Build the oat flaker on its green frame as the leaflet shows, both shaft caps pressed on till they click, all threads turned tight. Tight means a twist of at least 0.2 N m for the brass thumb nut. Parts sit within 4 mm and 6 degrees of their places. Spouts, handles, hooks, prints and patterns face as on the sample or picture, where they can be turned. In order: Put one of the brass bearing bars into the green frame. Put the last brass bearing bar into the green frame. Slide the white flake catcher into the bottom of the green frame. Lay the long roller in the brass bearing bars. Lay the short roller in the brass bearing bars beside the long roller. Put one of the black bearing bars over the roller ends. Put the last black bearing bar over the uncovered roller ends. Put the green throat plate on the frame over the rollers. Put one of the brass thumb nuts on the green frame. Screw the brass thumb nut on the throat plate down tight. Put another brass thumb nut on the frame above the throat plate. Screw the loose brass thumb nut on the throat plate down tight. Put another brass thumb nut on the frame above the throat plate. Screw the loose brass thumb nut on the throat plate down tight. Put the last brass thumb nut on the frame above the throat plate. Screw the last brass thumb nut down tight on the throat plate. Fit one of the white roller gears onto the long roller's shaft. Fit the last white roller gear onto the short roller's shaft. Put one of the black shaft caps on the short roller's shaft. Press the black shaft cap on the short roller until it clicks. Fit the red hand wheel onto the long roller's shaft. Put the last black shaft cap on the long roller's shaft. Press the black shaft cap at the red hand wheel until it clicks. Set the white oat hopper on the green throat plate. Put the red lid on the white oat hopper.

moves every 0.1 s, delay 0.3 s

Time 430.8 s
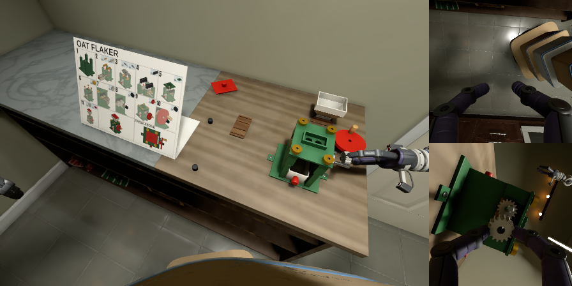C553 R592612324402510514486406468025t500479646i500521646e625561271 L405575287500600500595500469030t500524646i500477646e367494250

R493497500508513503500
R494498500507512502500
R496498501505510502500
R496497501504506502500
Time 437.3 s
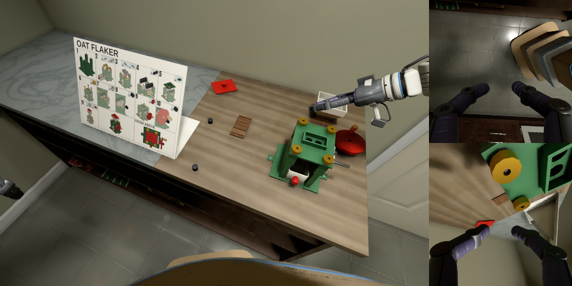C553 R568592355440569540426471439029t500477646i500523647e629538275 L405575287500600500595500469030t500524646i500477646e367494250

R439514516503509494500
R442519515503506493500
R444526513502502493500
R448531510502498494500
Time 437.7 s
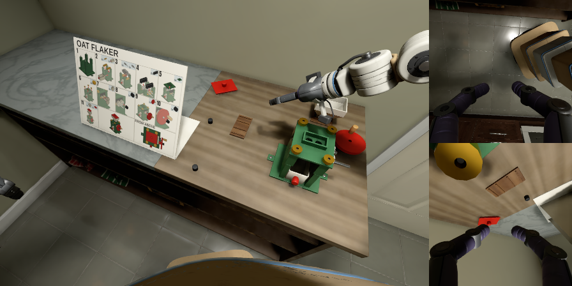C553 R540596365456572553413480454029t500477646i500523647e611544296 L405575287500600500595500469030t500524646i500477646e367494249

R454534507502495494500
R462533505502494494500
R466532505502493495500
R469532504502492496500
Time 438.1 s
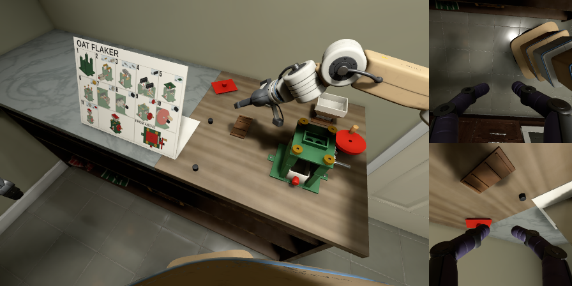C553 R520605370463575555411489455029t500477646i500523647e595549306 L406575287500600500595500469030t500524646i500477646e367494249

R474528503502493496500
R481521502502495497500
R489512501501497499500
hold
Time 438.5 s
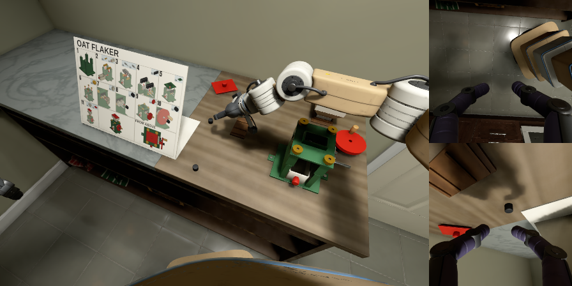C553 R505619373463576553416497446029t500477646i500523647e579555309 L406575287500600500595500469030t500524646i500477646e367494249

hold
hold
hold
R501499499
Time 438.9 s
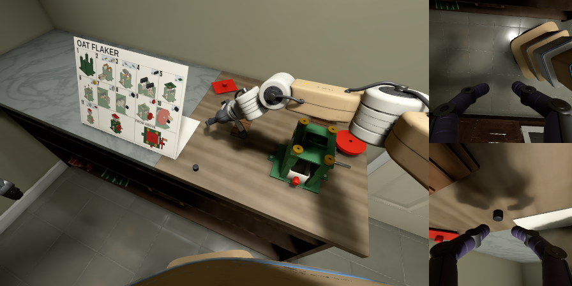C553 R499625374463576552419500442029t500477646i500523647e573557309 L406575287500600500595500469030t500524646i500477646e368494249

hold
R502500499
R503499499e498496502
Re498496502
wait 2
